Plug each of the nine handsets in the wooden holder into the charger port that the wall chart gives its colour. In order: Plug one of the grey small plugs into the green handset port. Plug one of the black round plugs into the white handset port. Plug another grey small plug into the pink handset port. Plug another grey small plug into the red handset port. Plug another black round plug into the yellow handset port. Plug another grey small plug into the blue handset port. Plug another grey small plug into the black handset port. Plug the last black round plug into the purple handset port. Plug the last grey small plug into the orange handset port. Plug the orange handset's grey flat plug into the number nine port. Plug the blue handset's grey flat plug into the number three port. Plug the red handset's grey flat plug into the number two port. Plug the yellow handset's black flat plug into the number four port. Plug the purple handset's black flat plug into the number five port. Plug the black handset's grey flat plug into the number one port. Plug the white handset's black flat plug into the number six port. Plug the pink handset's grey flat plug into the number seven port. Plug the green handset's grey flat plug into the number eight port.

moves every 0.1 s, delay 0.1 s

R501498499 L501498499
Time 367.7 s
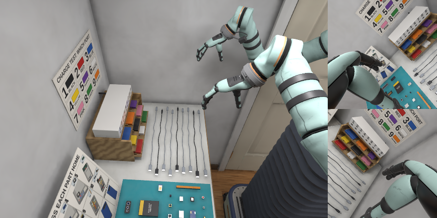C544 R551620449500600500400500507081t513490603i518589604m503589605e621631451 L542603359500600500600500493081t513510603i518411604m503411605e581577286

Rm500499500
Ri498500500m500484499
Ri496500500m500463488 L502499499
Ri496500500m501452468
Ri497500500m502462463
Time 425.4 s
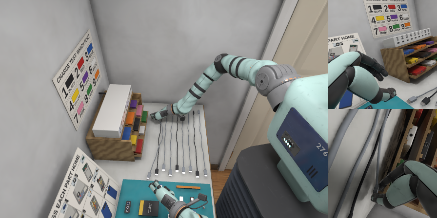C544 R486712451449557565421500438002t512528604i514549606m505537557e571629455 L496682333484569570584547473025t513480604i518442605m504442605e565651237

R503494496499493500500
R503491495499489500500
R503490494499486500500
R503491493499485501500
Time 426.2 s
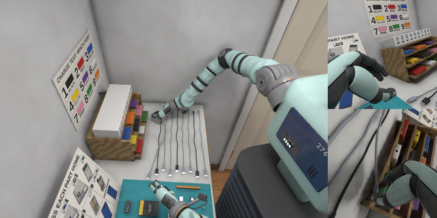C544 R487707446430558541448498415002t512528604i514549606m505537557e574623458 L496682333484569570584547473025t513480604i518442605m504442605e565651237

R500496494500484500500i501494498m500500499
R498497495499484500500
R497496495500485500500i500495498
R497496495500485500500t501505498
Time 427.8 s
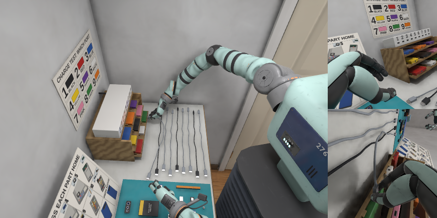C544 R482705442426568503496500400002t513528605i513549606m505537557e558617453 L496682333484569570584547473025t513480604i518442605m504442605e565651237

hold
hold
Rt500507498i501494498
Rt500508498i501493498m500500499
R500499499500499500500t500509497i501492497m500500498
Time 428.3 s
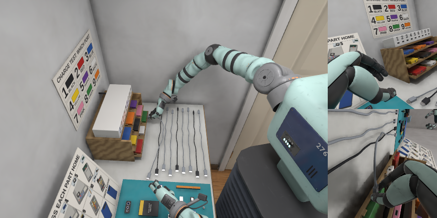C544 R482705442427569503496500400002t513528605i513549606m505537557e558616453 L496682333484569570584547473025t513480604i518442605m504442605e565651237

R499499499
R498498500m500500498
R498498500
R497498500
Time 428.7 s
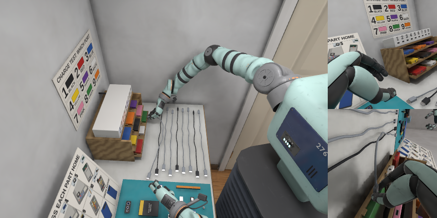C544 R481705442428569502497500400001t513529604i513549605m506537555e557617452 L496682333484569570584547473025t513480604i518442605m504442605e565651237

R497498499i502491497m500501499
R497498499t501510497i502490497m500501498
R496499499t501512496i502488496
R501499499t501514495i502487495
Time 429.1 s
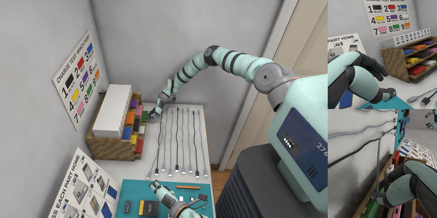C544 R480705443428569502497500400002t513529604i514548605m506538553e556618452 L497682333484569570584547473025t513480604i518442605m504442605e565651237

Ri502487495
hold
hold
hold
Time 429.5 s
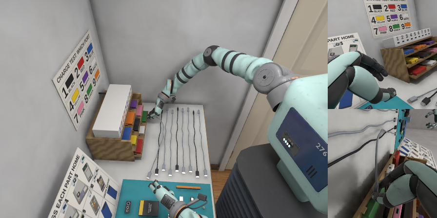C544 R480705443428569502497500400000t513530604i515547605m506538553e556617452 L496682333484569570584547473025t513480604i518442605m504442605e565651237

hold
R501498499t501508497i500492497
R500499500497500503500t501506498i500494498
R499499500495501505500
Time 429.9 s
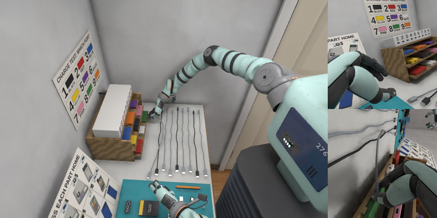C544 R480705443427568502497500400000t513530604i514547605m506538553e557619452 L496682333484569570584547473025t513480604i518442605m504442605e565651237

R499499500495501506500
R499499501495500506500t501508498i501493498
R498499500497500504500t501509498i501491497
Rt500511497i501489496
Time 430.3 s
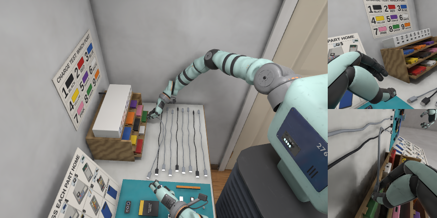C544 R480705443422562497497492400000t514531604i514548606m506538553e557623451 L496682333484569570584547473025t513480604i518442605m504442605e565651237

Ri502487495
R498498499t500513495i502485494
Rt500514494i503484493
hold
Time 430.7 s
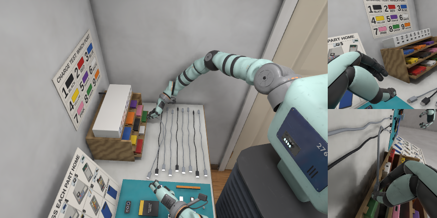C544 R480705443422562497497492400000t514531604i513548605m506538553e557623451 L496682333484569570584547473025t513480604i518442605m504442605e565651237

hold
Rt500514495
hold
hold
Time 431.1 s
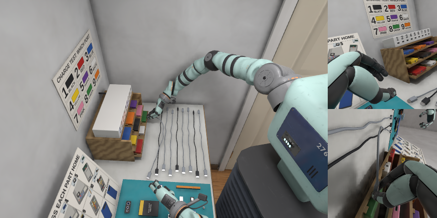C544 R480705443422562497497492400000t514531604i515547605m506538553e557623451 L496682333484569570584547473025t513480604i518442605m504442605e565651237

R498498499t501518492i502481491
R496498500500498500500t503525488i504475486
R496498500500496500500t503526487i504474485
R496499500i505473485
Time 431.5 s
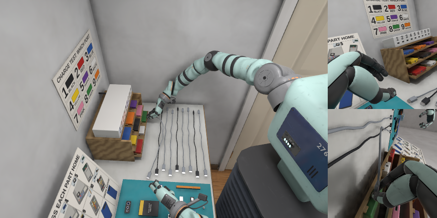C544 R479705443422562496499491400000t514531604i514547605m506538553e556624450 L497682333484569570584547473025t513480604i518442605m504442605e565651237

R496499499500499500500
R495499499
hold
hold
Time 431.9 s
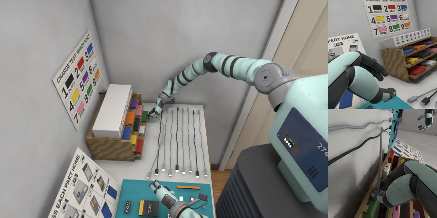C544 R479705443422562494501491400000t515532603i514547605m506538553e556624450 L497682333484569570584547473025t513480604i518442605m504442605e565651238

R500499499500500500500
hold
hold
hold
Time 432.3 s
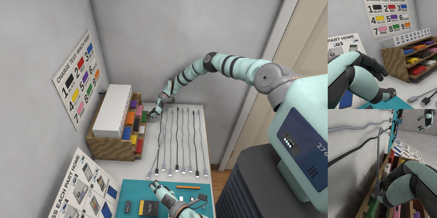C544 R479705443422563494501491400000t515532603i513547605m506538553e556624450 L496682333484569570584547473025t513480604i518442605m504442605e565651237

hold
R501498499t501525488
hold
hold
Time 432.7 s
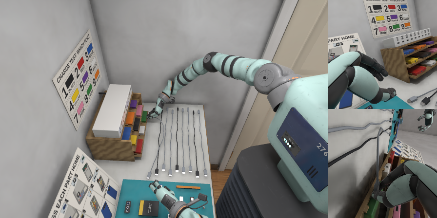C544 R479705443422562494501491400000t514532603i513547605m506538553e556624450 L496682333484569570584547473025t513480604i518442605m504442605e565651237

hold
R501498499
hold
hold
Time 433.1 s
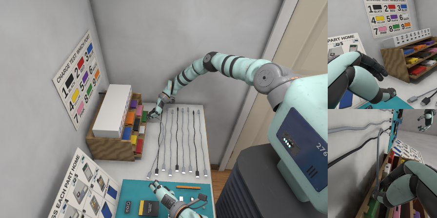C544 R480705443422562494501491400000t513532604i513547605m506538553e556624450 L496682333484569570584547473025t513480604i518442605m504442605e565651237

hold
Rt501520492i504479490
R498498499t500507498i501492498
R495497499t500499500i500501500
R495497499500500501500i500501500
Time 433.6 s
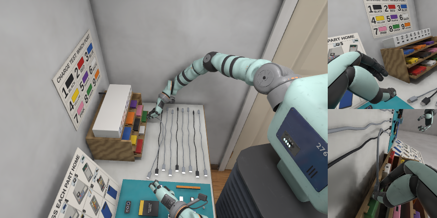C544 R479705443422563494501491400000t514531604i513548606m506538553e556624450 L496682333484569570584547473025t513480604i518442605m504442605e565651237

Rt499497500i500501499
Rt498497500i499502499
Rt498494500i499504499m500500501
Rt497492501i499505500m500501503
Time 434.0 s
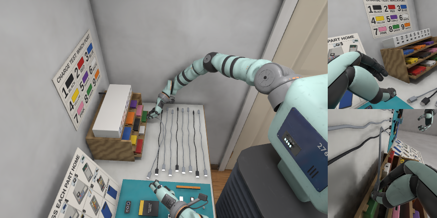C544 R479705443422562494501491400001t515531603i513550605m506538553e556624450 L497682333484569570584547473025t513480604i518442605m504442605e565651237

Rt496491502i499506501m500499505
R501499499t495490502i499506501m500499507
R504499499t495489502i499506501
R507500499t495490502i500502501m500501503
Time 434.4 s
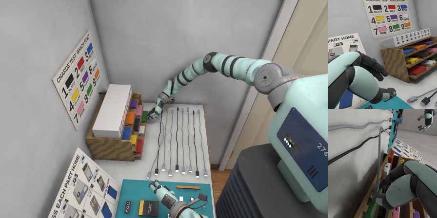C544 R479705443422562494501491400008t514526604i513556605m506537559e557624450 L496682333484569570584547473025t513480604i518442605m504442605e565651237

R509500499t496492501i500499500m500500502
R508498499t499499501
Rt501504500
R502498499t502506500i500499500m500500501
